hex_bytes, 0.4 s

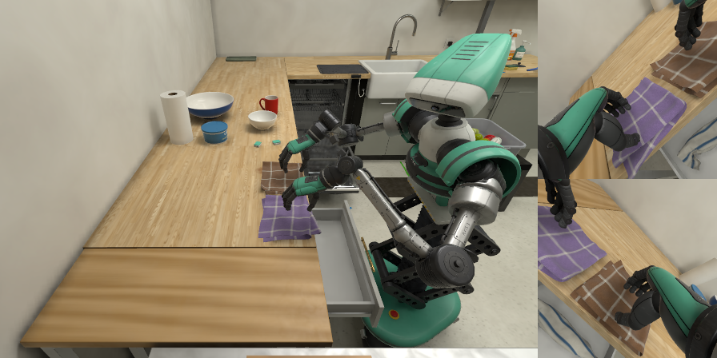R 89 592 917, -14 99 -2, -96 -14 -22, 48, tips 15 15 124, 21 78 126, 4 78 125, -13 76 122, -27 80 109. L 92 591 702, -15 99 3, 96 15 -23, 49, tips 15 -14 125, 21 -78 126, 4 -78 126, -12 -77 122, -27 -79 110. Base. Camera 1557, -1 57 82, 100 1 0

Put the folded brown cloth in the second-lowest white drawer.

69A8BB79D87B8594F27FF80080080080080080080080080080080080080080080097479478579785CB087F0800800800800800800800800800800800800800800800800800800
